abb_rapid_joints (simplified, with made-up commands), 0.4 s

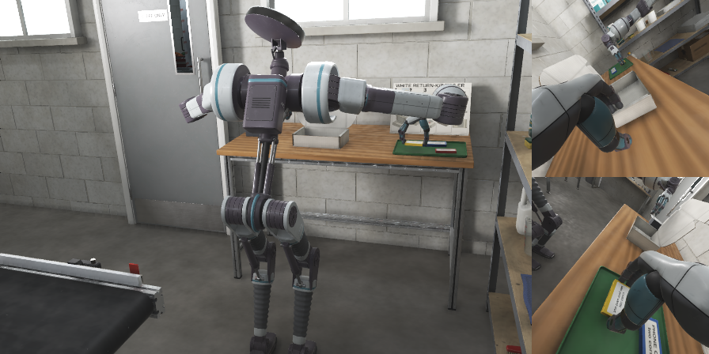R joints 86 71 -60 82 118 -80 -81, 674 -502 878, 0 2 -100, 8 100 2, 80, tips 21 7 153, 30 107 155, 6 108 155. L joints 92 49 -56 81 118 -78 -67, 769 225 954, -1 -27 -96, 2 96 -27, 61, tips 21 -17 153, 30 -98 154, 5 -99 154. Torso joints 413. Base. Camera -1723 -639 1519, 88 34 -33, 34 -94 -5
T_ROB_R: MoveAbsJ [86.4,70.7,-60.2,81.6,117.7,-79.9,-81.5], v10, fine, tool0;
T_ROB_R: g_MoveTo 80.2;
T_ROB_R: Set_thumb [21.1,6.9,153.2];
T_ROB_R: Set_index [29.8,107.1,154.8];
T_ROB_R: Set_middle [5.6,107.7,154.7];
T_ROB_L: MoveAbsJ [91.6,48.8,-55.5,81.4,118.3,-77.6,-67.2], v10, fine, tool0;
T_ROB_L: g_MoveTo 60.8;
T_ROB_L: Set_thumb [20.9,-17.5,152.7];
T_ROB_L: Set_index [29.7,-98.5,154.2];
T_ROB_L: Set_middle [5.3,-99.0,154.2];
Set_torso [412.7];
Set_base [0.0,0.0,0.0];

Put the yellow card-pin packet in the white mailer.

T_ROB_R: MoveAbsJ [87.7,71.2,-58.7,82.4,118.0,-81.7,-79.0], v80, fine, tool0;
T_ROB_R: g_MoveTo 65.3;
T_ROB_R: Set_thumb [22.0,15.9,153.2];
T_ROB_R: Set_index [29.8,102.3,154.9];
T_ROB_R: Set_middle [5.6,104.9,153.9];
T_ROB_L: g_MoveTo 61.2;
T_ROB_L: Set_thumb [21.0,-17.3,152.7];
T_ROB_L: Set_index [29.7,-98.7,154.2];
T_ROB_L: Set_middle [5.4,-99.0,154.1];
Set_base [0.0,-0.1,0.0];
